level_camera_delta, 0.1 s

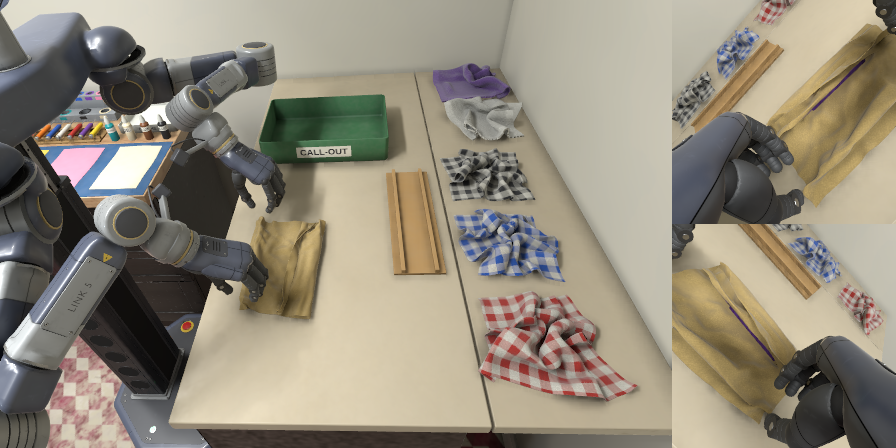R -211 581 454, -1 100 0, 98 1 22, 27, tips 15 26 124, 21 67 125, 4 67 125, -13 67 122, -27 70 110. L -202 581 670, -1 100 0, -96 -1 29, 27, tips 15 -26 124, 21 -68 125, 4 -68 125, -12 -67 122, -28 -70 109. Base. Camera 641, -5 70 72, 100 7 0

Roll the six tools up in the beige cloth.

R502508503500503500501t500500500i500500500m500500500r500501499l500500500 L498508497500498500499t500500500i500500500m500500500r499500500l500501500
